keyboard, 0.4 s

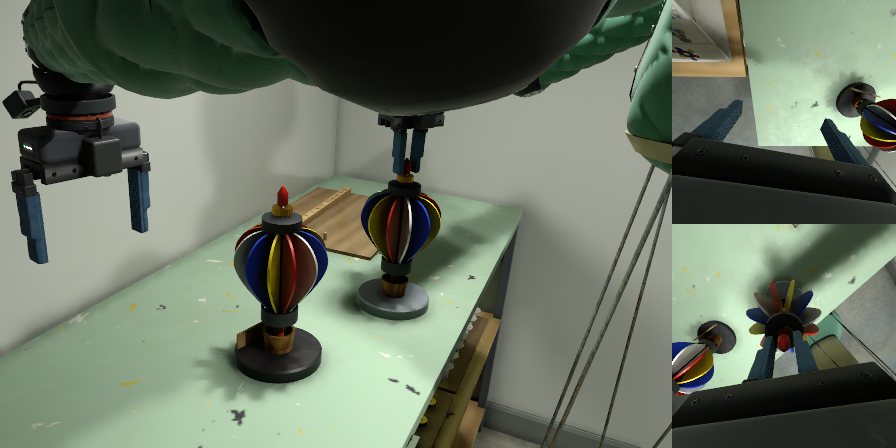R 142 271 1025, 0 100 1, 85 0 53, 26. L -252 257 602, 1 100 0, 61 0 80, 110. Base. Camera 547, 2 35 93, 100 -6 0

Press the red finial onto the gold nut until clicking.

R> a1 r33
